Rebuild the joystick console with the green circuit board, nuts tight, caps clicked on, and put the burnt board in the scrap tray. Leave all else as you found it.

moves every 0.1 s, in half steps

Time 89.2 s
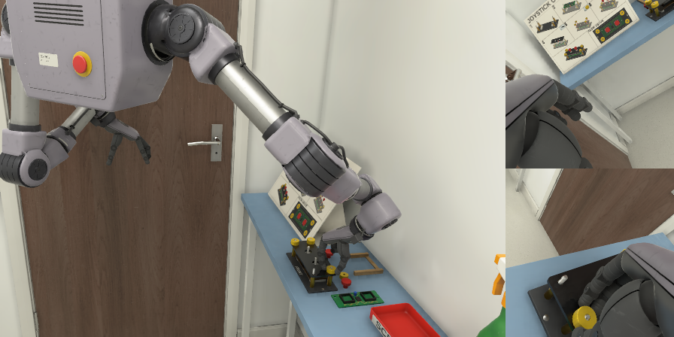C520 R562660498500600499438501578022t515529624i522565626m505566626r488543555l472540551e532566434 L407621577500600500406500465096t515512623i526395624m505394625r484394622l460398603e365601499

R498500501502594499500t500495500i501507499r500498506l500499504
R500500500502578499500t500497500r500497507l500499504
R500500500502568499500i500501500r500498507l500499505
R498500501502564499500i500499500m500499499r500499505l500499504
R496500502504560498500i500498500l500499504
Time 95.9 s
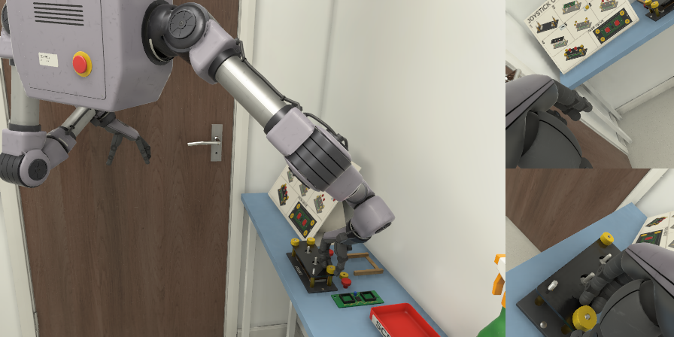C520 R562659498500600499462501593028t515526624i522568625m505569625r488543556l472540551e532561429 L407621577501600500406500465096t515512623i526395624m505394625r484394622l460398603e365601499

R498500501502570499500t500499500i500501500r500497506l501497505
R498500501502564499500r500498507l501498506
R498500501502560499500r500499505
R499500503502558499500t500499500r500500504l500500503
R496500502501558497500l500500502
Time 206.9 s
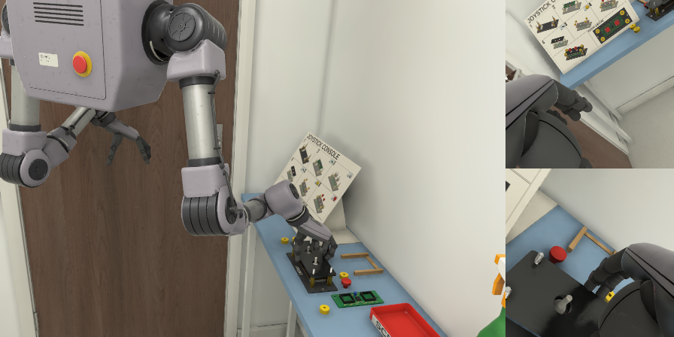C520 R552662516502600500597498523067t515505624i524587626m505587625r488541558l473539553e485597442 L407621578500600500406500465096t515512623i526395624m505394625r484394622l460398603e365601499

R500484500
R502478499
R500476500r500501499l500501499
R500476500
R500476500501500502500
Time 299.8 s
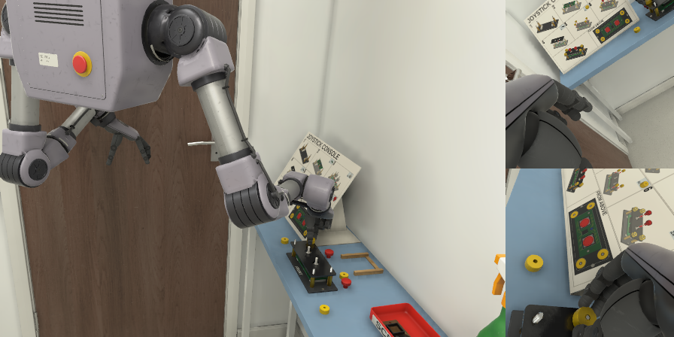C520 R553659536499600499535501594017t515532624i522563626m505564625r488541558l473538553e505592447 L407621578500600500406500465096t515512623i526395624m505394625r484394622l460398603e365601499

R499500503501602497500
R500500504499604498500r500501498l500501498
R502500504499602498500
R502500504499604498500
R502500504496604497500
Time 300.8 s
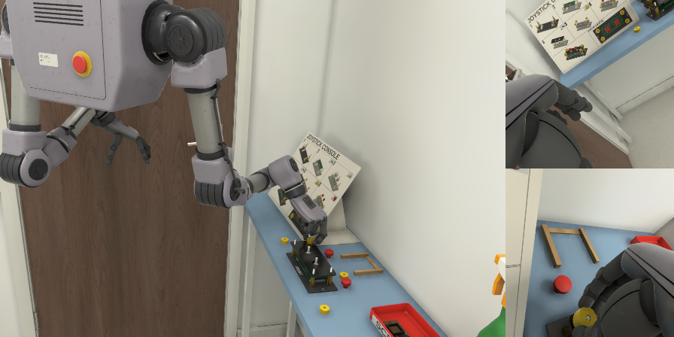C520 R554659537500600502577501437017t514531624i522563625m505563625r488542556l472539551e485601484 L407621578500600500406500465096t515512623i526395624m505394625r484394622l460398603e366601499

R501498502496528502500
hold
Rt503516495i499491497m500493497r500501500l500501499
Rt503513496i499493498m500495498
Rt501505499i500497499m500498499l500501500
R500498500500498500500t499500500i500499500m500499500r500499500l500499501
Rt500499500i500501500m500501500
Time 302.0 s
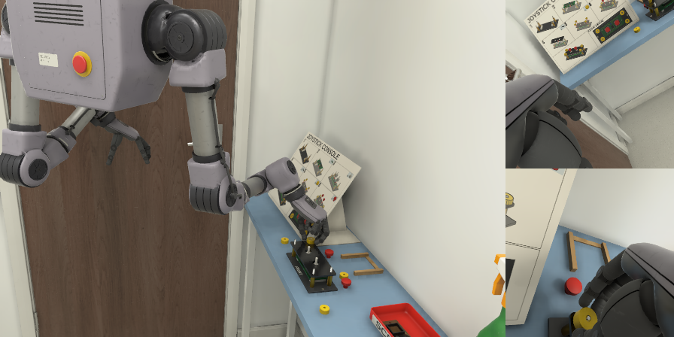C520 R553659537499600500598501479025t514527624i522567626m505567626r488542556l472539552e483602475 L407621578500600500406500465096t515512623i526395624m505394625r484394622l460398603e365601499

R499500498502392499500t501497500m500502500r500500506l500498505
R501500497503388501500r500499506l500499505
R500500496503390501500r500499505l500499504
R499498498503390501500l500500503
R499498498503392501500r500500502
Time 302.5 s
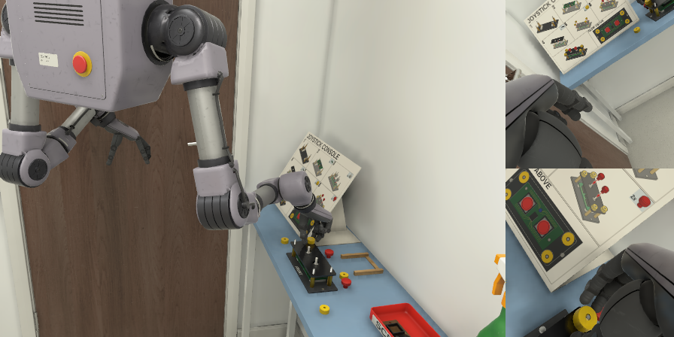C520 R553659537500600499569501573030t515524624i522570626m505570626r489540565l473537559e493598452 L407621577500600500406500465096t515512623i526395624m505394625r484394622l460398603e365601499

R502498499501394502500
R504498498501394502500
R504500498502396504500
R502500499500396504500
R502498499500390504500
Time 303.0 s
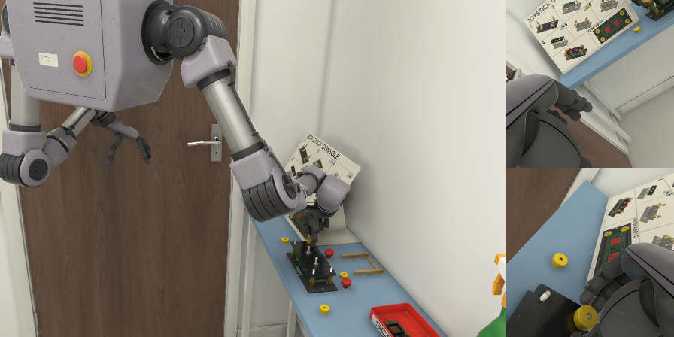C520 R553660536501600499476502597030t515525624i522570626m505570626r489540566l473538559e515588451 L407621577500600500406500465096t515512623i526395624m505394625r484394622l460398603e365601499

R503496501502390504500
R501496502499390503500
R498496501499418503500
R497496504500462504500
R499500498497492504500
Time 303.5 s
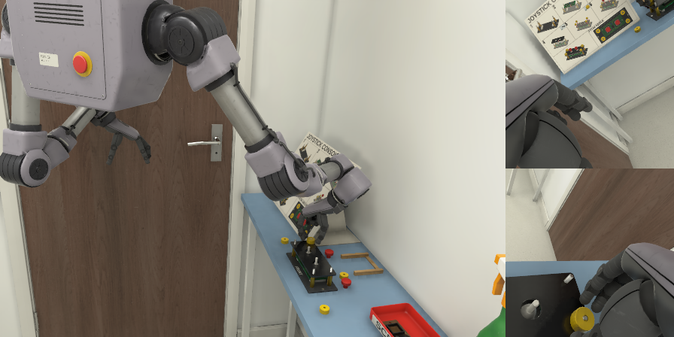C520 R553659536501600501415500552030t515524624i522570626m505570626r489540566l473538559e522587471 L407621578500600500406500465096t515512623i526395624m505394625r484394622l460398603e366601499

hold
Ri500498500m500499500
Rt500504500i500495500m500496500
Rt500505500i499494500m500495500
R500500500500502500500t500505500i499494500m500494500
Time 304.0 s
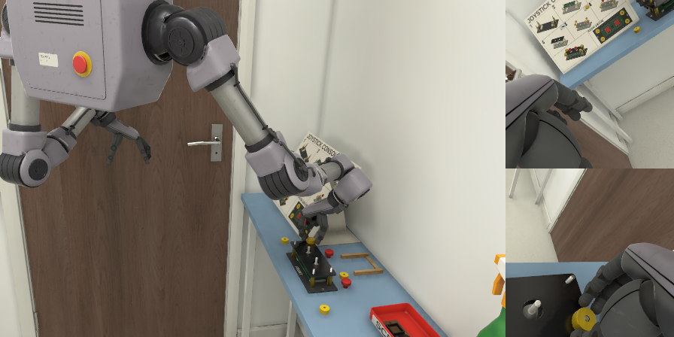C520 R553659536500600500415500552023t515527624i522565626m505566626r489540566l473538559e522587472 L407621578500600500406500465096t515512623i526395624m505394625r484394622l460398603e365601499

R500500500500504500500t500505500i499494500m500494500
Rt500499500i500498500m500494500
R502500499500502500500t500505499i500496499m500498499
R502502499500522500500t501513496i499493497m500495497r500500498l500500498
R501502497499554498500t502520493i499489496m500492495r500500497
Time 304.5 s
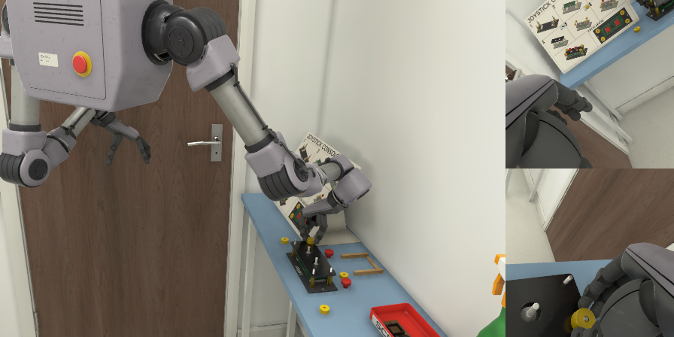C520 R553659536500600500419500559018t515529624i522562626m505562626r489540565l473538559e522587470 L407621578500600500406500465096t515512623i526395624m505394625r484394622l460398603e365601499

R499500498499576498500t502520493m500491496l500500497
R498500501500586500500i499488496r500500497
R498500501500590500500t503518494r500500497l500500498
R497500499502596499500l500500498
R498500501502600499500r500500497l500500498
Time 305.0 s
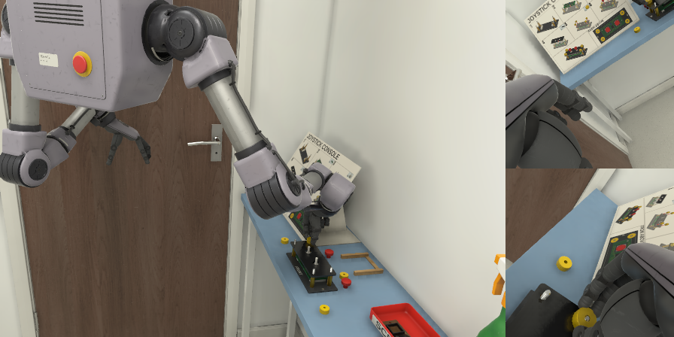C520 R553659536499600499487501599017t514531624i522562625m505562625r489540560l473538555e514589449 L407621578500600500406500465096t515512623i526395624m505394625r484394622l460398603e365601499

R498500501502598499500
R498500501501596497500r500501497l500501498
R498500501501600497500
R498500501499604498500
R499500503499604498500r500501499l500501498
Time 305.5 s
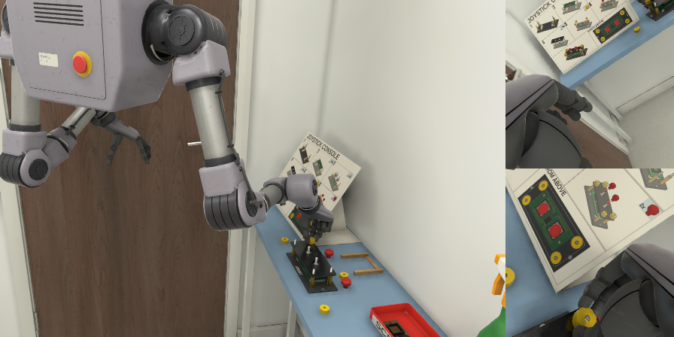C520 R553659537498600500572501569017t514531624i522562626m505563625r488541557l473539553e493598452 L407621578500600500406500465096t515512623i526395624m505394625r484394622l460398603e365601499

R499500503499604498500
R499500503499604498500
R499500503497604499500
R499500503497604499500
R499500503497604499500
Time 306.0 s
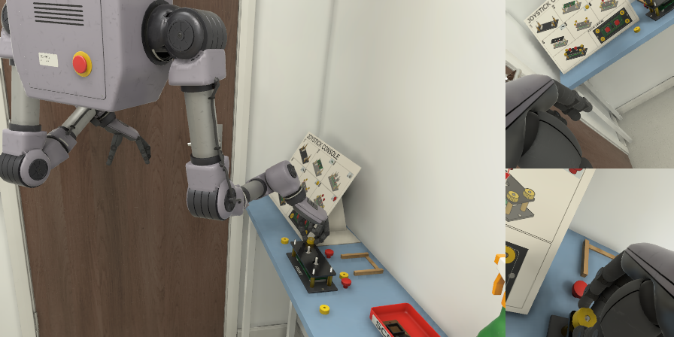C520 R553659537499600502598501480017t514531624i522562625m505563625r488542556l472539551e483602473 L407621578500600500406500465096t515512623i526395624m505394625r484394622l460398603e366601499

R501500502497604499500
R499500503497576499500
R499498503498534501500t504518494r500501499l500501500
R498498501498508501500
hold
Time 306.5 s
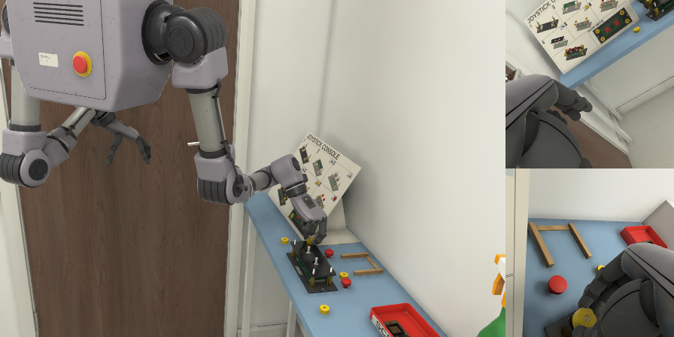C520 R554659537500600501574500433017t515531624i522562625m505562625r488543556l472540551e487600488 L407621577500600500406500465096t515512623i526395624m505394625r484394622l460398603e365601499

R499500503t504517494i499489496
Rt502508498i500495499m500496499
R499500503500498500500t499500500i500500501m500500501
Rt500499500i500501500m500501500
R499500503500496500500t500499500
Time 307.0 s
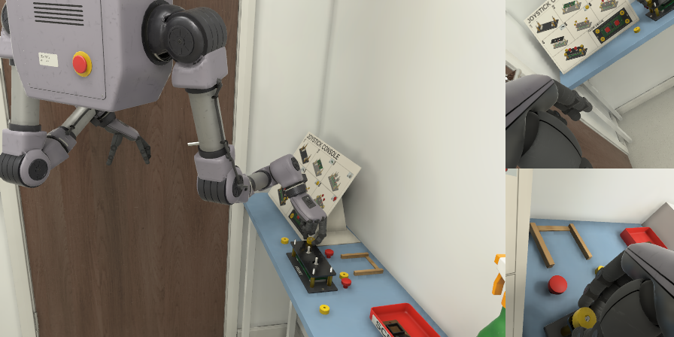C520 R553659537500600500575500433020t515529624i522564626m505564626r488543555l472540551e487600488 L407621577500600500406500465096t515512623i526395624m505394625r484394622l460398603e365601499

R499500503501468502500t500499500i500500499m500501499
R498500501501426502500t500499500i500501500
R497502499500400500500t500495500i500505499m500504499r500499501l500499501
R497500499500392500500t500496500i501506499m500505499r500499505l500499504
R497500499500390500500r500498508l500499504
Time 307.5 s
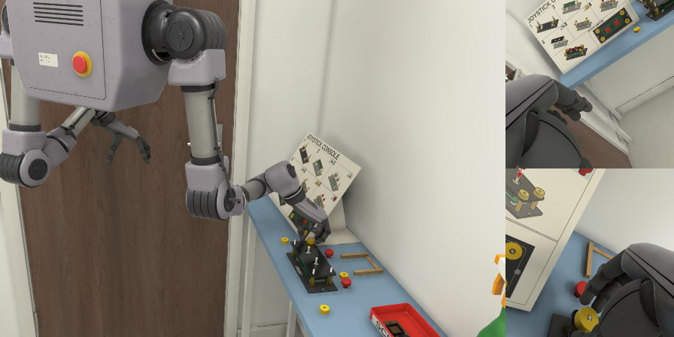C520 R553659537499600499600501505029t515525624i522569625m505569625r488542558l472539553e483602471 L407621578500600500406500465096t515512623i526395624m505394625r484394622l460398603e365601499

R500500496502390499500i500501500m500501500r500498508l500499505
R500500496503390501500l500499504
R501498497503388501500r500499503l500499504
R501498497503392501500
R501498497501392502500r500500501
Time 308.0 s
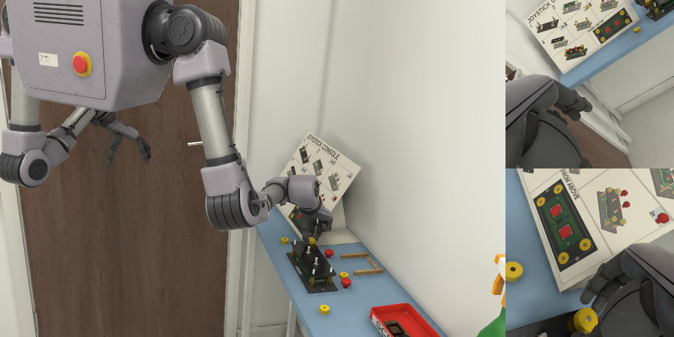C520 R552660537501600499546501589030t515525624i522569625m505570625r489540566l473538559e496597450 L407621578500600500406500465096t515512623i526395624m505394625r484394622l460398603e365601499

R501500497501394502500
R504500498502398504500
R502498499500396504500
R504498498499390503500
R503498501500390504500
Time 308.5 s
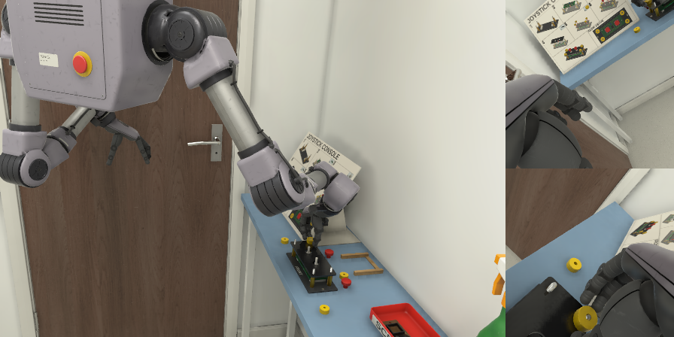C520 R553660536502600499451502587030t515525624i522569625m505570625r489540566l473538559e517588454 L407621577500600500406500465096t515512623i526395624m505394625r484394622l460398603e365601499

R501496502500390504500
R498496501500410504500
R497498499499452503500
R499500498
hold
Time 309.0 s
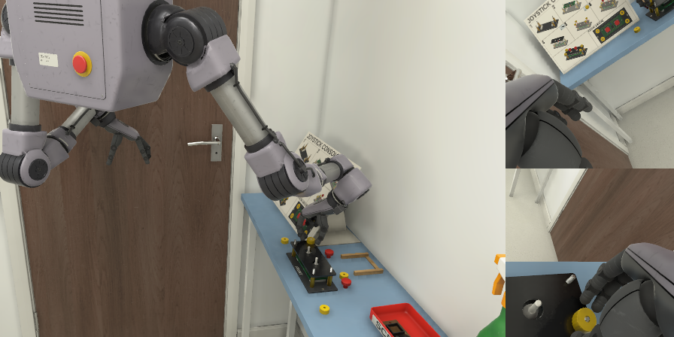C520 R553659536501600501414500552030t515525624i522569625m505570625r489540566l473538559e522587472 L407621577500600500406500465096t515512623i526395624m505394625r484394622l460398603e365601499

hold
hold
hold
Rt500503500i500497500m500496500
R501500497498502501500t500504500
Ri500497500m500496500
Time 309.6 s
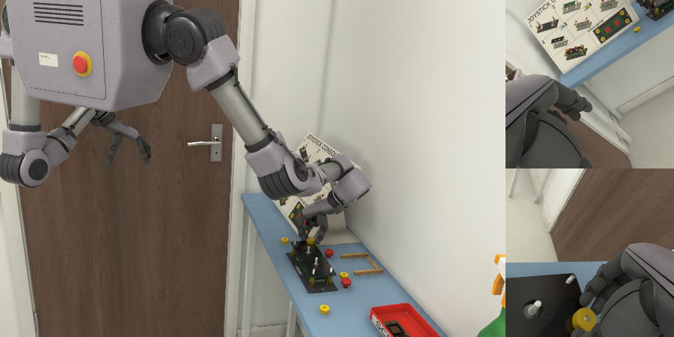C520 R553659536500600500415500553024t515528624i522567625m505566625r489540566l473538559e522587472 L407621578500600500406500465096t515512623i526395624m505394625r484394622l460398603e365601499

R500500500500502500500t500503500i500496500m500496500
R500500500500504500500t500503500m500496500
R500500500500508500500t500500501i500496500m500496500
R500500500500532500500t500498500i500496500m500501500
R500500500500560500500t501503499i500499500m500499499
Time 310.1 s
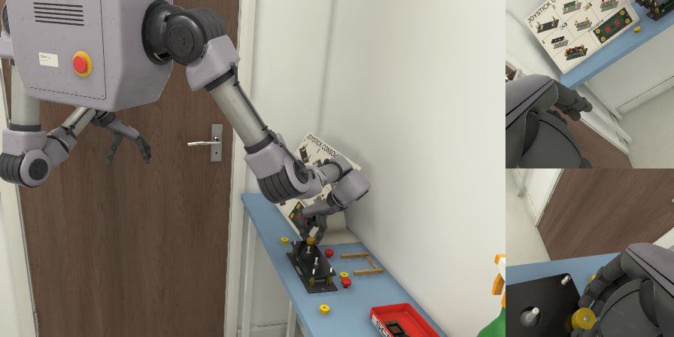C520 R553659536500600499426500567021t515527625i522563625m505564625r489540566l473538559e522587468 L407621578500600500406500465096t515512623i526395624m505394625r484394622l460398603e365601499

R499500498500578500500t501512497i500497499m500496498r500500498l500500498
R500500500502586499500t502519495i499493498m500491497r500500497
R500500500502592499500t502518494i499491497m500489496r500500497l500500497
R498500501502598499500t501518494i499490497m500489496r500500497
R499500503502598499500m500488496r500500497l500500498
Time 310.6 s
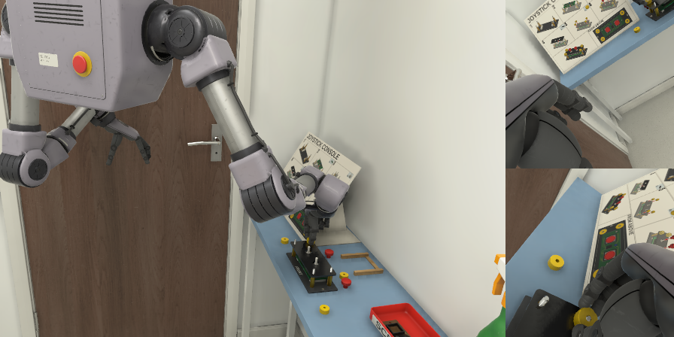C520 R553659536499600499502501600017t515532624i522563625m505564625r489540562l473538556e513589448 L407621578500600500406500465096t515512623i526395624m505394625r484394622l460398603e365601499

R501500502501596497500r500500497l500500498
R501500502499598498500r500500497l500500498
R501500502499600498500
R501502502499602498500r500501497l500501498
R501500502498604496500
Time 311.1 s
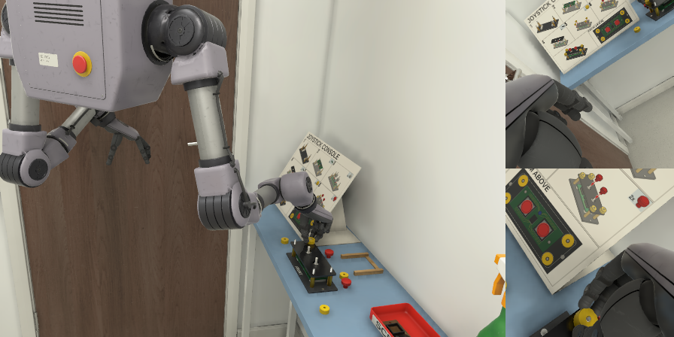C520 R553659537498600501582501558017t515531624i522562625m505564626r488541557l473539553e491598453 L407621578500600500406500465096t515512623i526395624m505394625r484394622l460398603e365601499

R500500500498604496500
R500502500497604499500r500501499l500501498
R502502499497606499500
R502500499497604499500
R500500500497602499500i499492497m500489495r500501499
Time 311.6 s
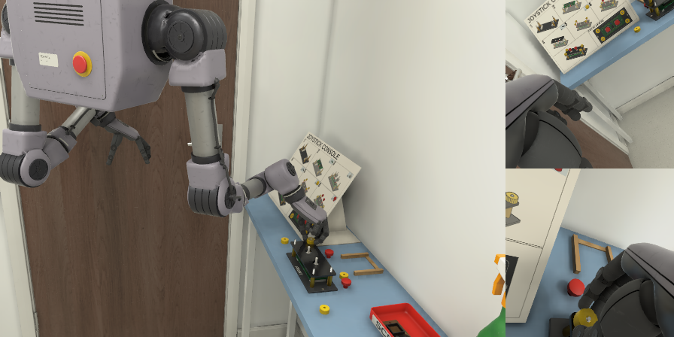C520 R553659537500600502594500465017t515531624i522562625m505564626r488542556l472540551e483602475 L407621578500600500406500465096t515512623i526395624m505394625r484394622l460398603e366601499

R499500498496598502500
R499500498496562502500
R497500499498524501500
Rt502515496i500493498m500490496l500501500
R497500499498500501500t502516495m500489495
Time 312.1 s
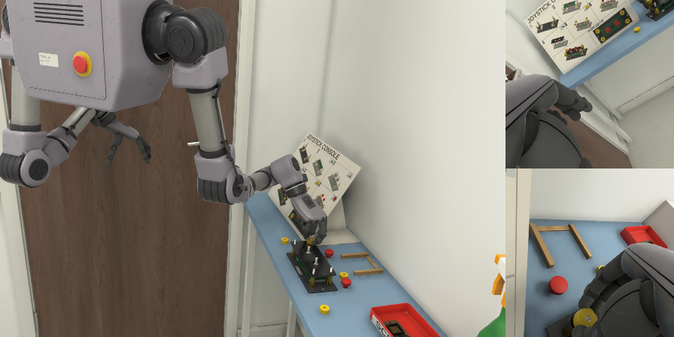C520 R554659537501600501574500432017t515531624i522562625m505564625r488543555l472540551e487600488 L407621578500600500406500465096t515512623i526395624m505394625r484394622l460398603e365601499

Rt502517494i499492497
Rt501514496i499493498m500491496
Rt500505499i500497499m500496499
R497500499500496500500t500499500i500501500m500501500
hold
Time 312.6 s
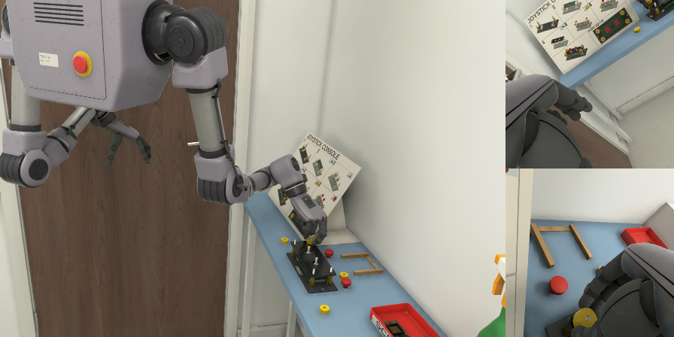C520 R554659537501600501575500434020t516530624i522564625m505565626r488543555l472541551e486600488 L407621578500600500406500465096t515512623i526395624m505394625r484394622l460398603e365601499

R497500499501492502500t500499500i500501500m500501500
R497500499499456503500
R497502499498416501500t499497500i500502500m500502500
R496502497500396500500t500495500i500505500m500504499r500499503l500499502
R499500498502390499500t500496500i500505500m500504499r500498506l501498505
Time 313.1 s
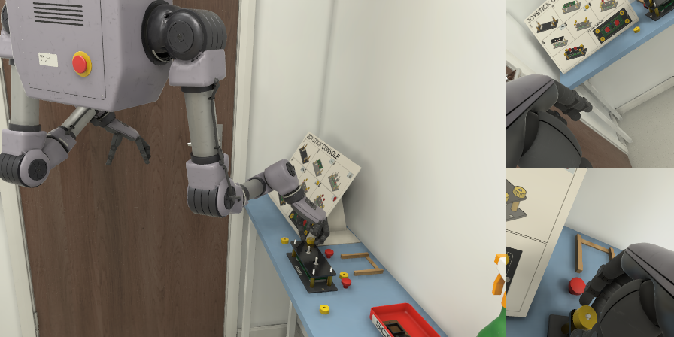C520 R553660537499600500600501491027t515526624i522568625m505568625r488542557l472540552e483602475 L407621578500600500406500465096t515512623i526395624m505394625r484394622l460398603e365601499

R500498500502386499500r500497506l501497506
R499498498503392501500i500501500r500499506l500498505
R499498498503390501500i500499500m500499500r500500505l500499503
R501498497503388501500i500499500l500500502
R503498496503390501500r500500502
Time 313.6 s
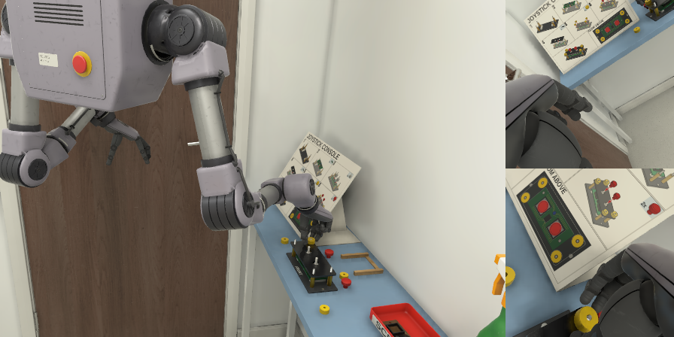C520 R553660536500600499559501581029t515525624i522569625m505569625r489540565l473537559e493598451 L407621577500600500406500465096t515512623i526395624m505394625r484394622l460398603e365601499

R504498498503396501500l500500501
R502498499501396502500
R502500499501396502500t499499500
R502498499502394504500
R502498499502390504500
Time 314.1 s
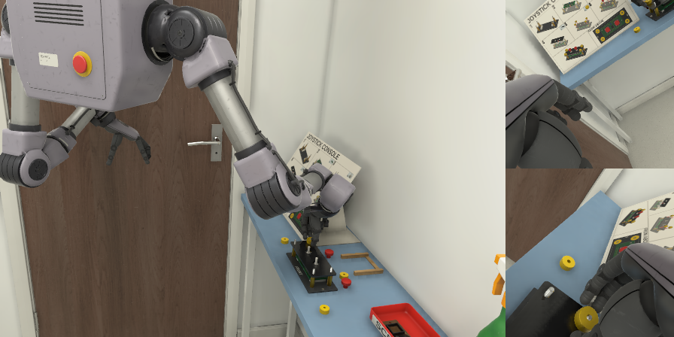C520 R553660536501600499465501594029t515525624i522569625m505569625r489540566l473537559e516588451 L407621578500600500406500465096t515512623i526395624m505394625r484394622l460398603e365601499

R503498501502390504500
R502498504499390503500
R499498503499424503500
R497498499499464503500
hold
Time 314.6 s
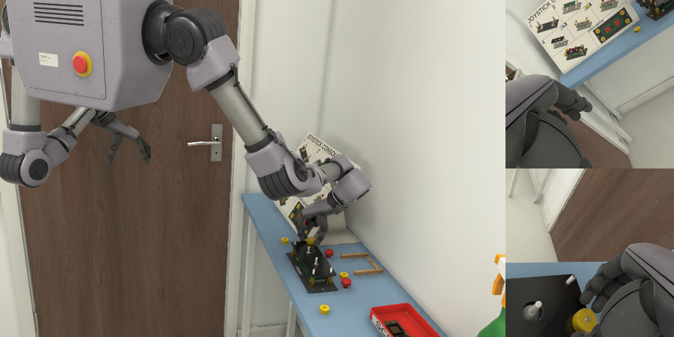C520 R553660536500600500415500552030t515524624i522569625m505569625r489540566l473537559e522587472 L407621578500600500406500465096t515512623i526395624m505394625r484394622l460398603e366601499

hold
hold
hold
R502500499t500502500i500498500m500498500
R503500501500502500500t500504500i500495500m500496500
Rt500504500
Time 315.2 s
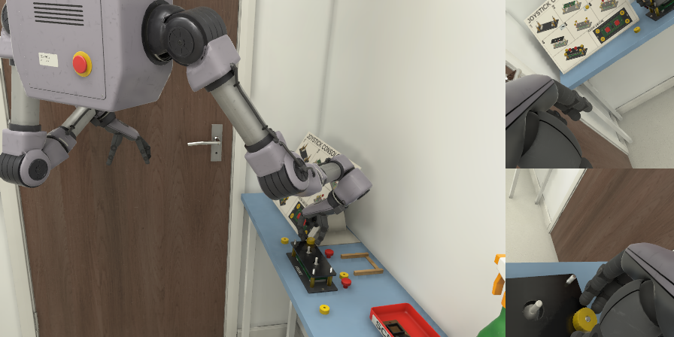C520 R553659536500600500415500553026t515526624i522567625m505567625r489540566l473537559e522587472 L407621578500600500406500465096t515512623i526395624m505394625r484394622l460398603e365601499

R500500500500502500500t500504500i500495500m500496500
R500500500500504500500t500504500i500495500m500496500
Rt500504500i500495500m500496500
R502500499500514500500t501501500i500499500m500499500
R502500499500546500500t501509497i500495498m500497498r500500499l500500499
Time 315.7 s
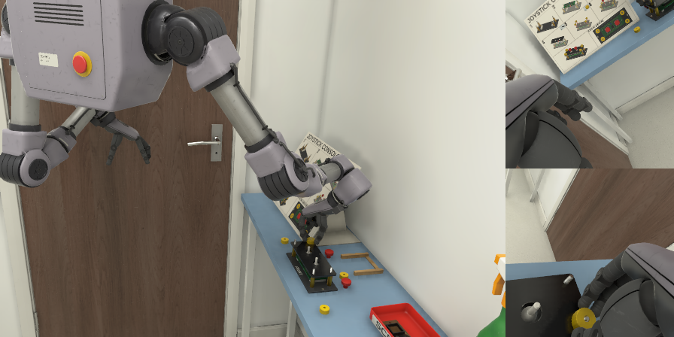C520 R553659536500600500418500558020t515529625i522563626m505563625r489540566l473537559e522587470 L407621578500600500406500465096t515512623i526395624m505394625r484394622l460398603e365601499

R499500498499576498500t502516495i499492497m500494497r500500497l500500497
R499502498500592500500t502519493i499489496m500491496
R498502501502602499500t502517494r500500497
R498500501502606499500t502518494i499488496r500500497l500500498
R498500501502606499500m500491497l500500498
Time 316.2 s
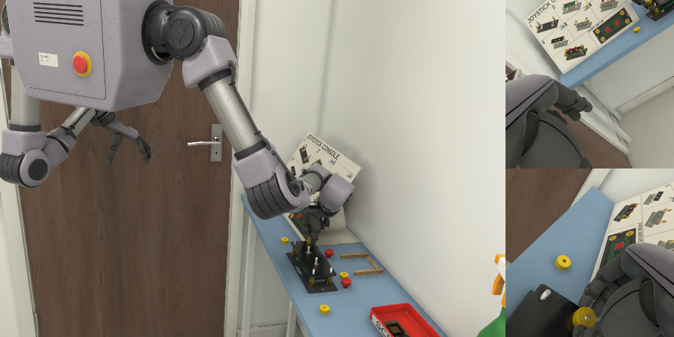C520 R553660536499600499490501599017t515531624i522563625m505563625r489540562l473537556e514589449 L407621578500600500406500465096t515512623i526395624m505394625r484394622l460398603e365601499

R498500501501604497500r500500497l500500498
R499500503501604497500r500501497l500501498
R499500503501610497500
R499500503499614498500i499489497r500501498l500501498
R499500503499618498500
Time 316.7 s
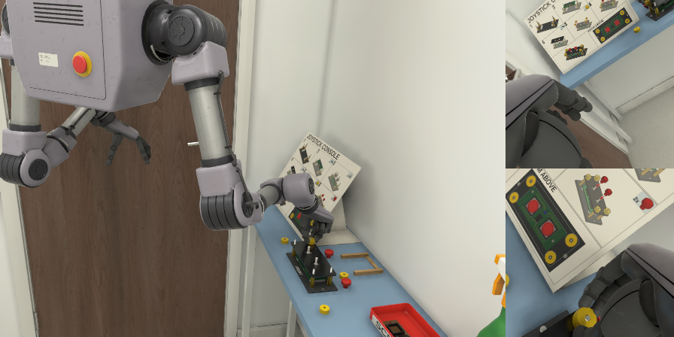C520 R553660537498600500579501561017t514531624i522563625m505563625r488541558l473538553e491599454 L407621578500600500406500465096t515512623i526395624m505394625r484394622l460398603e365601499

R499500503498618496500
R501500502496618497500t503518494r500501499l500501499
R502500504497618499500
R501500502497618499500
R501500502497606499500
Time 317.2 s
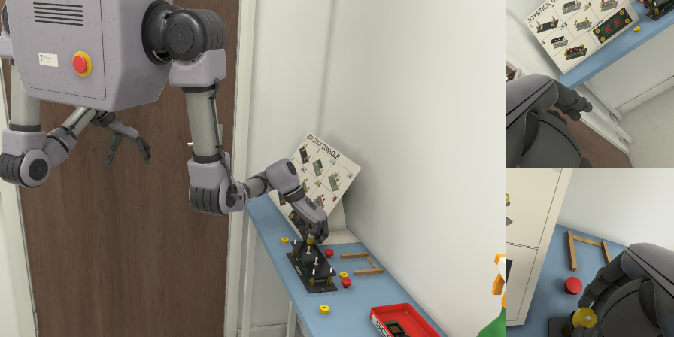C520 R553660537500600501590501457017t514531624i522562625m505563625r488542556l472539551e484601480 L407621578500600500406500465096t515512623i526395624m505394625r484394622l460398603e366601499

R499498503497566499500
R499498503497524499500
hold
hold
Rt503514496i499492497m500493497l500501499
